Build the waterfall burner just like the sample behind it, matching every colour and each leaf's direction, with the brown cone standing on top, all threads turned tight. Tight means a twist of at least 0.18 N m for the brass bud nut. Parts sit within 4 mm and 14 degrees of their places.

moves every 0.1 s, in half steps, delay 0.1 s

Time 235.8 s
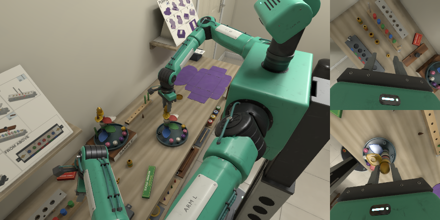C542 R502694467500600500444500583033e557606534 L422682340458591492481499598051e491616264

R502498501500500500495
hold
R502498501500506500495
R502500501500528500500
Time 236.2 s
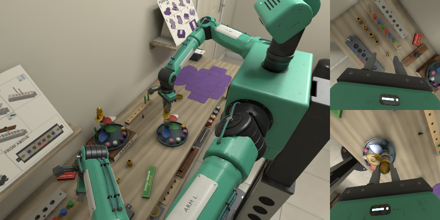C542 R502694467500600500444500583027e557606534 L422682340458591492481499598051e491616264

R502500501500554500504
R502500501500580500500
R502502501500598500500e501510503
R502502501500606500500
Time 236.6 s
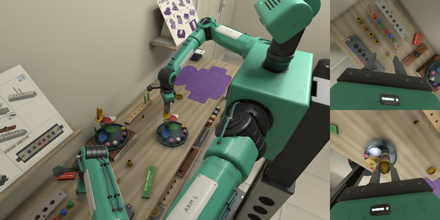C542 R502694467500600500478500598027e558607535 L422682340458591492481499598051e491616264

R503502502500606500500
R503504502500606500500e502512501
R503504502500608500500
R503504502500608500500
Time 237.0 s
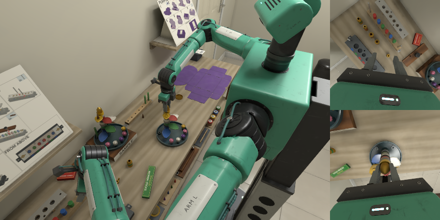C542 R502694467500600500555500584027e558609535 L422682340458591492481499598051e490616264

R503506502500608500500e503518502
R503506502498608499500
R503508502498608499500e503514502
R503508502500606500500
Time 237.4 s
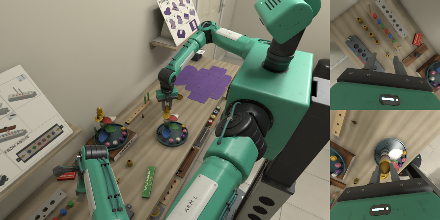C542 R502694467500600500598500517027e559612536 L422682340458591492481499598051e490616264

R503506502501606498500
R503506502501608498500
R503506502500608500500e501518498
R502506501500608500500
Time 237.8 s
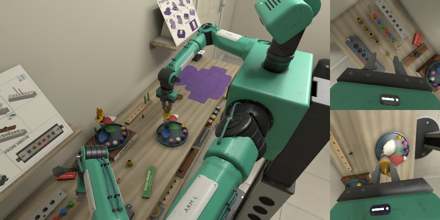C542 R502695467500600501581500441027e560615536 L422682340458591492481499598051e490616264

R502504501498608499500
R503504502498608499500e504518500
R503504502500608500500
R503504502500608500500
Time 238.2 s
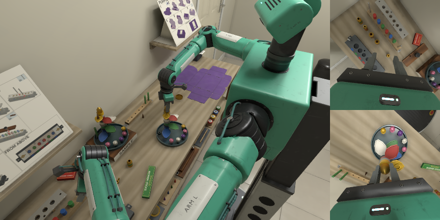C542 R502695467500600500513500401027e561619536 L422682340458591492481499598051e490616264

R503504502500606500500e503516499
R503504502498592499500
R503504502498570499500
R504504500500542500500
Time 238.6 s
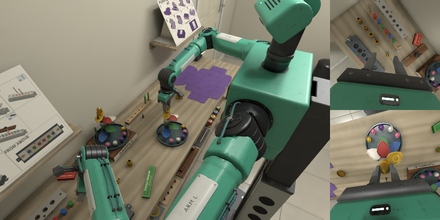C542 R502695467500600500442500418027e562622536 L422682340458591492481499598051e490616264

hold
hold
hold
R504502500498530499500
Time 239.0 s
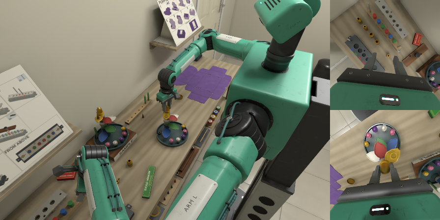C542 R502695467500600500429500430027e562623536 L422682340458591492481499598051e490616264

R504502500498554499500e499508497
R504502500500540500500
hold
hold
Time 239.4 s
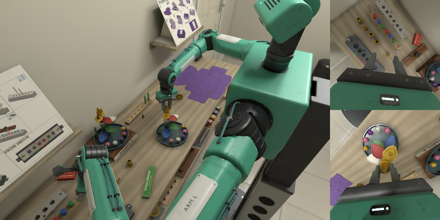C542 R502695467500600501413500450028e562623536 L422682340458591492481499598051e491616264

R505502499498502499500
hold
hold
R505500499
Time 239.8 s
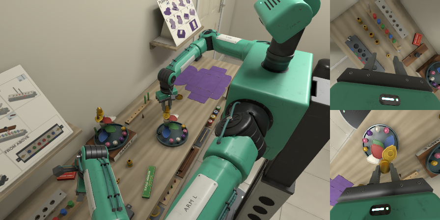C542 R502695467500600500413500451027e562624536 L422682340458591492481499598051e491616264

R505498499500500500511
hold
R505498499
hold
R503496502
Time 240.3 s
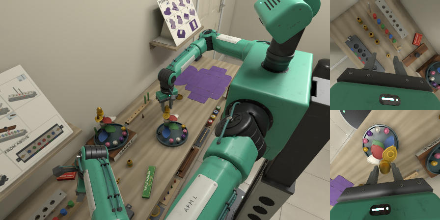C542 R502695467500600500413500452038e562624536 L422682340458591492481499598051e491616264

R502484501
R501468503498498499500
R495458513497492498500
R486458524495484497500
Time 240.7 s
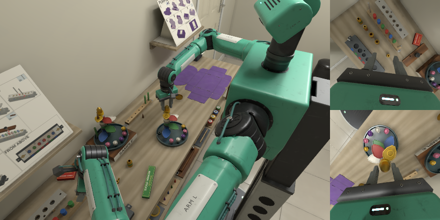C542 R502691467501600500413500451038e563622537 L422682340458591492481499598051e491616264

R475476539493474496500
R468500551491466495497
R467512557491464495500
R467512557492466493500e493500496
